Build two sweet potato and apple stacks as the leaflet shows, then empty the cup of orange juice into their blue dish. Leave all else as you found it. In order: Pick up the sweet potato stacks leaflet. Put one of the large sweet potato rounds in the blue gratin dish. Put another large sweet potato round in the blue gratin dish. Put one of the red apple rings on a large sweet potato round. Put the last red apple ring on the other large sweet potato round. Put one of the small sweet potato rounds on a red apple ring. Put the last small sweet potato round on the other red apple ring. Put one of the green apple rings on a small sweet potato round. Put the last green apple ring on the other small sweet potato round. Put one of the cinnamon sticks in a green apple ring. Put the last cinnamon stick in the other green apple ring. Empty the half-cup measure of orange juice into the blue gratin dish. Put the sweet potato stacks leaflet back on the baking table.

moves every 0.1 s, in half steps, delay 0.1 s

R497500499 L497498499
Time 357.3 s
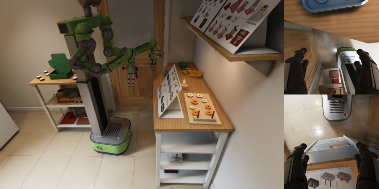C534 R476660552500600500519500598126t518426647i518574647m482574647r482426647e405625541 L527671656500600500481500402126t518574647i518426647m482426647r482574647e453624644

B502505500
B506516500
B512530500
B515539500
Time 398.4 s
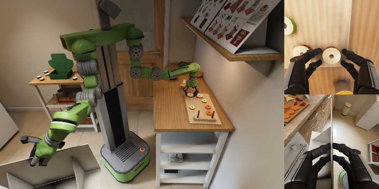C534 R391633343431572495472480594000t518494645i518507645m482508645r482495645e424614418 L603691537500600500402500518051t518533646i518466646m482466647r482534646e527637537

Lt500495500i500505500m500505500r500495500
L499502502500498500500
L499502502500496500500t500495500i500504500m500505500r500496500
L497502501500496500500t500495500i500504500m500505500r500496500
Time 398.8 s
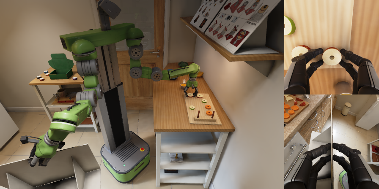C534 R391633343431572495472480594000t518494645i518507645m482508645r482495645e424614418 L604693537500600500402500517043t518529646i518470646m482469646r482530646e527638537

L497502503500496500500i500504500m500505500r500496500
L498498506i500504500m500505500r500496500
L497480514t500497499i500504499m500504499
L495458528t500493498i500509498m500509498r500492498
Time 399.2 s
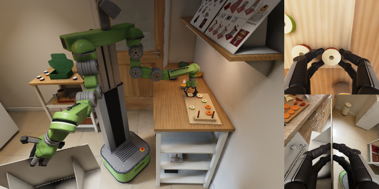C534 R391633343431572495472480594000t518494645i518507645m482508645r482495645e424614418 L603693537500600500401500515037t518526647i518473646m482473647r482527646e526638537

L488452559500498500500t500490497i500512496m500512496r500488496
L480458588i500512497r500489497
L476468606
L476476612
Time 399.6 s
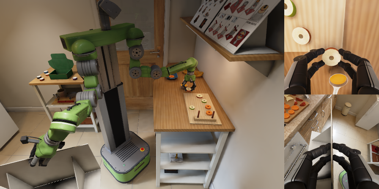C534 R391633343431572495472480594000t518494645i518507645m482508645r482495645e424614418 L600684551500600500401500514034t518525646i518474646m482475646r482525646e525635541

L478482613500498500500
L478484613
L478488613502498501500
L478490613
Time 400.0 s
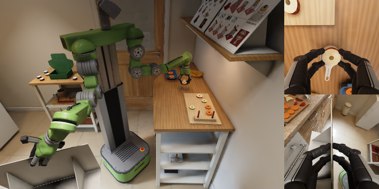C534 R391633343431572495472480594000t518494645i518507645m482508645r482495645e424614418 L596680575501600499401501513034t518525646i518475646m482475646r482525646e524633549

L476490612502498501500
L476492614
L476494614
L476494612500498500500
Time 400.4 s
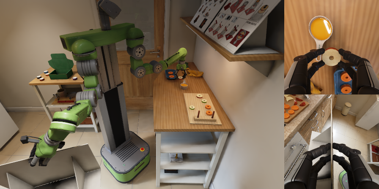C534 R391633343431572495472480594000t518494645i518507645m482508645r482495645e424614418 L591678598500600499401500512034t518525646i518475646m482475646r482525646e526631558

L476496612
L478496613
L478498613503498499500
L476500612
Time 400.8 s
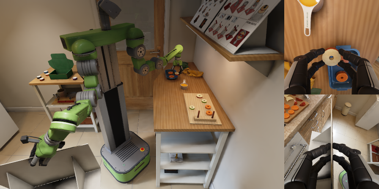C534 R391633343431572495472480594000t518494645i518507645m482508645r482495645e424614418 L587678622500600499401500512034t518525646i518475646m482475646r482525646e529628571

L476502612
L476504612
L478506613503498499500
L479510609
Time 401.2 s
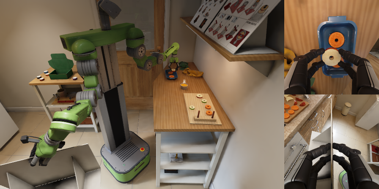C534 R391633343431572495472480594000t518494645i518507645m482508645r482495645e424614418 L582679645500600499401500511034t518525646i518475646m482475646r482525646e531622586

L482514591
L486518567
L494512536
L500502513
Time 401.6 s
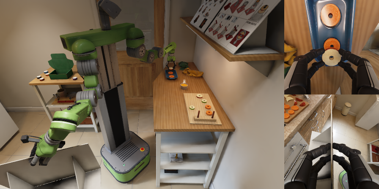C534 R391633343431572495472480594000t518494645i518507645m482508645r482495645e424614418 L578682663500600499400500510034t518525646i518475646m482475646r482525646e533613600

hold
hold
hold
hold
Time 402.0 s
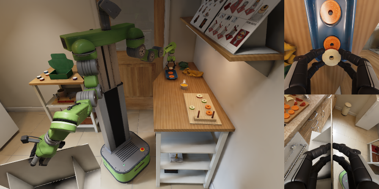C534 R391633343431572495472480594000t518494645i518507645m482508645r482495645e424614418 L578682663500600500400500510034t518525646i518475646m482475646r482525646e534612601

Rt501514493i499477487m499477487r499517492 L497506490
L494514479e493536478
L494520475e493542478
L497520478
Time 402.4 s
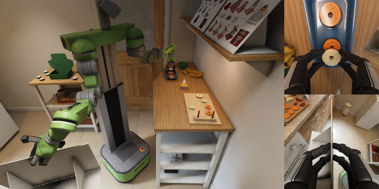C534 R391633343431572495472480594000t519494645i518508645m482508645r482494646e424614418 L578684660500600500400500510034t518525646i518475646m482475646r482525646e533616599

L497520484
L497520490t500494498i500508498m500507498r500493498
L499518497t500498500i500503500m500502500r500498500
L498518499t500501500i500499500m500499500r500501500
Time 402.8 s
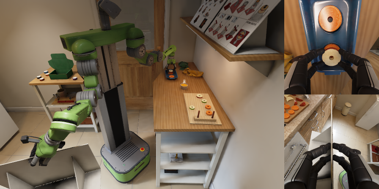C534 R391633343431572495472480594000t519494645i518508645m482508645r482494646e424614418 L578688657500600500400500510034t518525646i518475646m482474646r482525646e532621596

L497512501500498500500t500501500i500499500m500499500r500501500
L497504501500496500500t500502500i500498500m500498500r500502500
Lt500502500i500498500m500498500r500502500
L498496499500498500500t500506500i500494500m500495500r500506500
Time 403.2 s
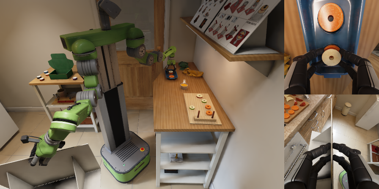C534 R391633343431572495472480594000t519494645i518508645m482508645r482494646e424614418 L578691657500600500400500508039t518527646i518472646m482472646r482527646e532622596

L500478494500498500500t500506500m500495500
L505460480
L518462449
L526472418
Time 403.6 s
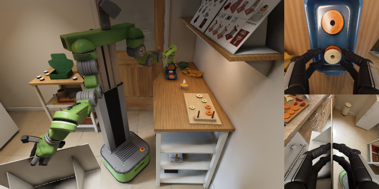C534 R391633343431572495472480594000t519494645i518508645m482508645r482494646e424614418 L579685655500600500400500507050t518533646i518467646m482468646r482532646e532622594

L534482402e501532437
L535486398e502530437
L536492396
L535494398
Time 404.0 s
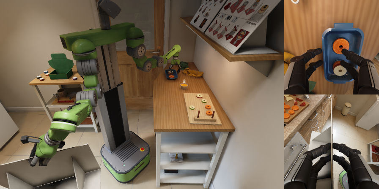C534 R391633343431572495472480594000t519494645i518508645m482508645r482494646e424613418 L586682634500600501400500507050t518533646i518467646m482467646r482533646e532628582

L535496398497502501500
L535494398
L536496396
L535496398
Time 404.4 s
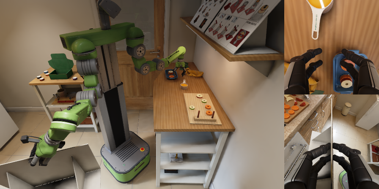C534 R391633343431572495472480594000t519494645i518508645m482508645r482494646e424613418 L594681613500600501400500508050t518533646i518467646m482467646r482533646e532630570

L537498398
L537498398
L534498400e509504456
L534500400498502499500e510504459
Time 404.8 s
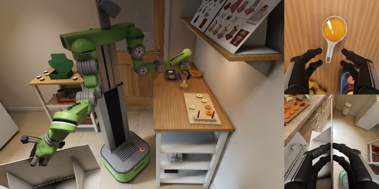C534 R391633343431572495472480594000t519494645i518508645m482508645r482494646e424613418 L602680591500600501400500508050t518533646i518467646m482467646r482533646e533631559

L534500400e512500460
L536500400e516496461
L536502400
L537504398
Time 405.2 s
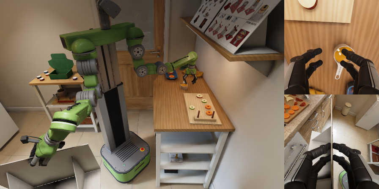C534 R391633343431572495472480594000t519494645i518508645m482508645r482494646e424613418 L610680570500600501400500509050t518533646i518467646m482467646r482533646e536631551

L534504400
L534506400
L534508400
L532512405
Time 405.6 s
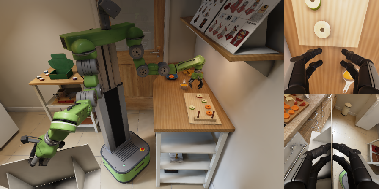C534 R391633343431572495472480594000t519494645i518508645m482508645r482494646e424613418 L618682548500600500400500509050t518533646i518467646m482467646r482533646e541629542

L528514423
L519516443
L510510470
hold
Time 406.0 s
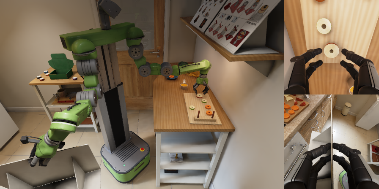C534 R391633343431572495472480594000t519494645i518508645m482508645r482494646e424613418 L623685532499600500400499509050t518533646i518467646m482467646r482533646e546627536

hold
L497498503
L497498501500502500500
hold
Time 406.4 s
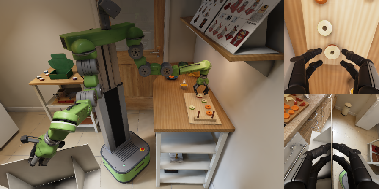C534 R391633343431572495472480594000t519494645i518508645m482508645r482494646e424613418 L623685532500600500400500509050t518533646i518467646m482467646r482533646e546627535

L497508501
L497522503
L496532505
L497530503
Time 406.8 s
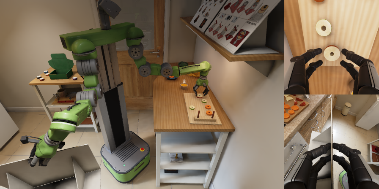C534 R391633343431572495472480594000t519494645i518508645m482508645r482494646e424613418 L623688532500600500400500510050t518533646i518467646m482467646r482533646e546628535

L497524503
L497516501
Lt500495500i500504500m500504500r500496500
L500502500
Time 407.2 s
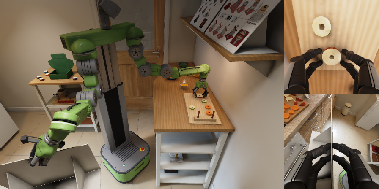C534 R391633343431572495472480594000t519494645i518508645m482508645r482494646e424613418 L623693532500600500400500510050t518533646i518467646m482467646r482533646e546630535

L499500502500502500500
L497500501500504500500t500495500i500504500m500504500r500496500
L497500501500504500500i500504500m500504500r500496500
L497500501500504500500i500504500
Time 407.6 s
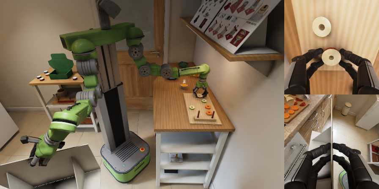C534 R391633343431572495472480594000t519494645i518508645m482508645r482494646e424613418 L623693532500600500401500511040t518527647i518471646m482471646r482528646e546631535

L495490509t500499500i500500501m500500501r500500501
L491472520t500496499i500505499m500505499r500495499e494500506
L483462543t500492497i500511497m500511497r500490497e486502516
L468464574t500490497i500514496m500514496r500487496
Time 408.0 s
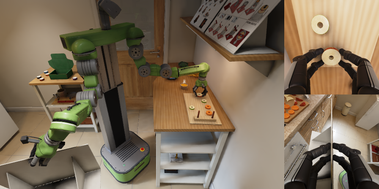C534 R391633343431572495472480594000t519494645i518508645m482508645r482494646e424613418 L622690535500600500401500513038t518526647i518472646m482472647r482527646e545631536

L459472596
L454478605t500492498
L455482605500498500500
L455484605
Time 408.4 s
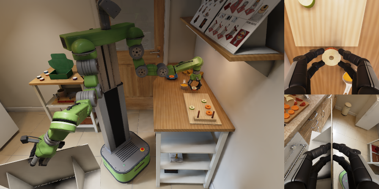C534 R391633343431572495472480594000t519494645i518508645m482508645r482494646e424613418 L613684555501600500401501513034t519524646i518474646m482475646r482525645e538632543

L456486603r500490498
L455488605
L455490605
L454490605e486504540
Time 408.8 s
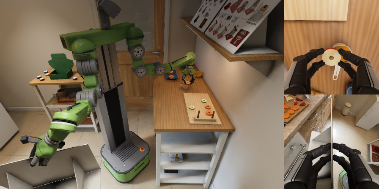C534 R391633343431572495472480594000t519494645i518508645m482508645r482494646e424613418 L604681576501600500401501512034t519524646i518474646m482475646r482525646e533632551

L454490605501498503500
L455492605
L455492605
L454496605
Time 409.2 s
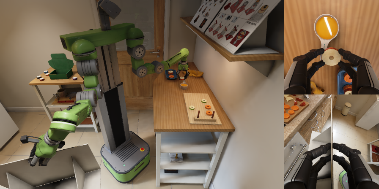C534 R391633343431572495472480594000t519494645i518508645m482508645r482494646e424614418 L595680598500600500401500511034t519524646i518474646m482475646r482525646e530632560

L455496605501498498500
L455498605
L454498605
L454502605
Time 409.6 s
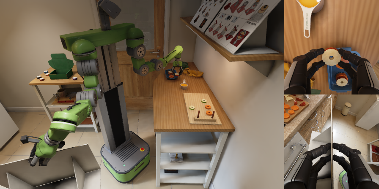C534 R391633343431572495472480594000t519494645i518508645m482508645r482494646e424614418 L586679620500600499401501510034t519524646i518474646m482475646r482525646e528631570

L459508594502498501500
L468514576
L479514548
hold
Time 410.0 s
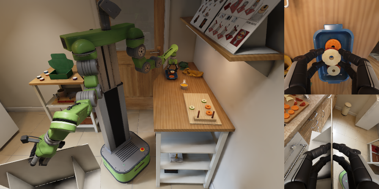C534 R391633343431572495472480594000t519494645i518508645m482508645r482494646e424614418 L578682638500600499400500509034t519524646i518474646m482475646r482525646e528629581

L497500503
hold
hold
hold
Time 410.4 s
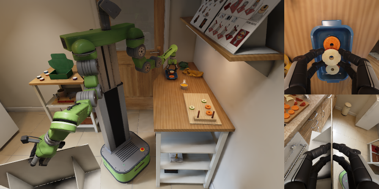C534 R391633343431572495472480594000t519494645i518508645m482508645r482494646e424614418 L577682639500600500400500509034t519524646i518474646m482475646r482525646e527629582

hold
L497500501
hold
hold
hold
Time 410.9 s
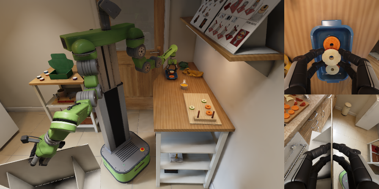C534 R391633343431572495472480594000t519494645i518508645m482508645r482494646e424614418 L577682639500600500400500509034t519524646i518474646m482475646r482525646e527629582

L497506490
L496514480
L495518477
L494520479
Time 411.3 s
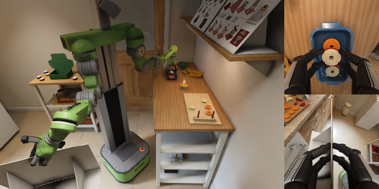C534 R391633343431572495472480594000t519494645i518508645m482508645r482494646e424614418 L577684637500600500400500509034t519524646i518474646m482475646r482525646e526631580

L496522486
L498520493t499495499i501509498m501508498r501492498
L498518499t500498499i500503499m500503499r500497499
L497518501t500501500i500499500m500499500r500501500
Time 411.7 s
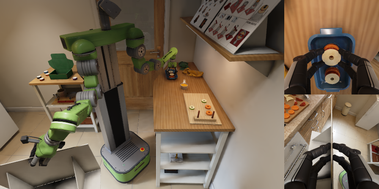C534 R391633343431572495472480594000t519494645i518508645m482508645r482494646e424614418 L577688634500600500400500509034t519524646i518474646m482475646r482525646e525634577

Lt500501500m500499500r500501500
L497502501500498500500t500502500i500498500m500498500r500502500
L500498500500496500500t500502500i500498500m500498500r500502500
L501496498t500506500i500494500m500494500r500506500
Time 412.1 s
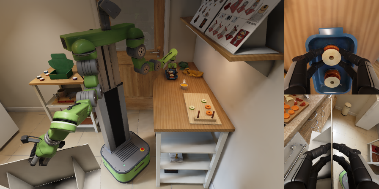C534 R391633343431572495472480594000t519494645i518508645m482508645r482494646e424614418 L577690634500600500400500509038t519526646i518472646m482473646r482527646e525635577

L501478492t500507500i500493500m500493500r500507500
L505462479t500505500i500495500m500495500r500505500
L516464448i500499501m500498501
L529474415t499498501i500502501m500502501r500498501
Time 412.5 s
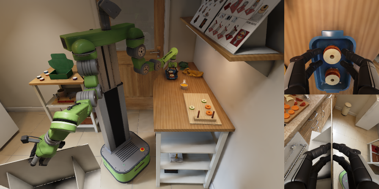C534 R391633343431572495472480594000t519494645i518508645m482508645r482494646e424614418 L578686632500600500400500508051t519533646i518466646m482467646r482533646e525633576

L535482398t499496501i500504501m500504501r500496501
Rt499514493m501478488r501518492 L536486394t500496500i500505500m500505500
L536492394m500504499r500496499
L536494396t500493498i500510498m500509498r500491498
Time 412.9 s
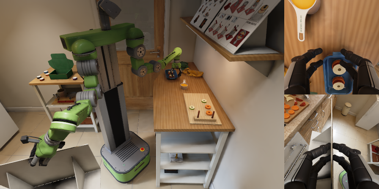C534 R391633343431572495472480594000t519494645i518508645m482508646r482494646e424614418 L585682612500600501400500508045t518530647i518469647m482470647r482530647e525633565

L536494396t500499500i500501500m500501500r500499500
L536494396
L536496396i500497501
L536496394498502499500
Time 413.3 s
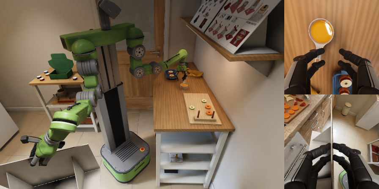C534 R391633343431572495472480594000t518494645i518508645m482508646r482495646e424614418 L593681590500600501400500508038t519527646i518473646m482473646r482527646e525632555

L538496395m500499500
L538498397
L538498397
L536498396
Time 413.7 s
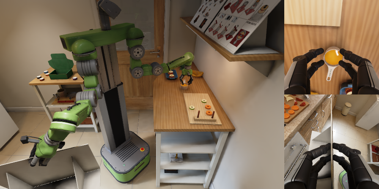C534 R391633343431572495472480594000t518494645i518508645m482508646r482495646e424614418 L601680567500600501400500508040t519528647i518472647m482472647r482528647e527631547

L536498396
L536500396
L538500397
L538500397
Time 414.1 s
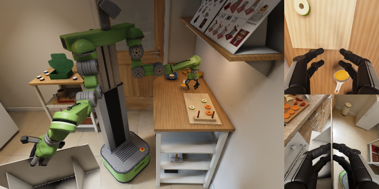C534 R391633343431572495472480594000t518494645i518508645m482508646r482495646e424614418 L609680545500600501400500508040t519528647i518472647m482472647r482528647e532628540

L538502397498502499500
L535502398
L535504398
L536504396
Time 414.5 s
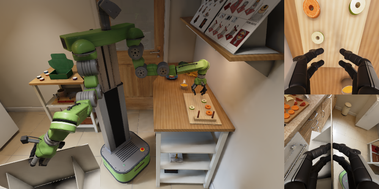C534 R391633343431572495472480594000t518494645i518508645m482508646r482495646e424614418 L617681523499600501400499509040t519528647i518472647m482472647r482528647e541624531

L538508397
L536510400
L528514419
L521514439
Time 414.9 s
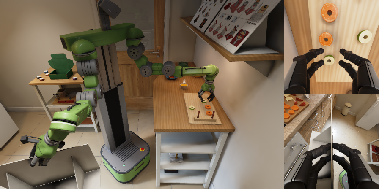C534 R391633343431572495472480594000t518494645i518508645m482508646r482495646e424614418 L625683500499600501400499509040t519528647i518472647m482472647r482528647e550619520

L510510470
L503502492
hold
hold
